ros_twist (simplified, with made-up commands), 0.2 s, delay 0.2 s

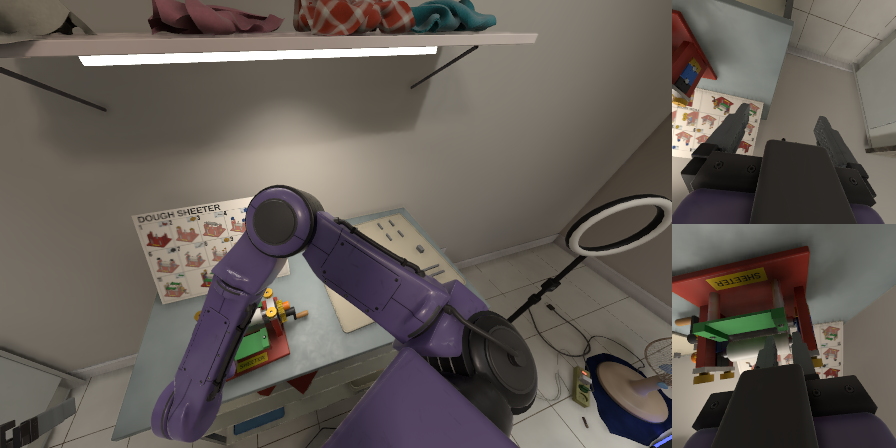R 457 17 120, 66 -24 -71, 34 94 0, 24. L 510 296 205, 54 -19 -82, 34 94 0, 94. Base. Head -42 42. Camera 112 -56 717, 55 -50 -67, -67 -74 0

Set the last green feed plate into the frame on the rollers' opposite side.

right_twist: {linear: {x: -0.070, y: -0.023, z: 0.163}, angular: {x: 0.00, y: 0.00, z: 0.00}}
right_gripper: {position: 0.024}
left_twist: {linear: {x: 0.000, y: 0.000, z: 0.000}, angular: {x: 0.00, y: 0.00, z: 0.00}}
left_gripper: {position: 0.094}
cmd_vel: {linear: {x: 0.000, y: 0.000}, angular: {z: 0.00}}
head: {pan: 0.00, tilt: 0.00}
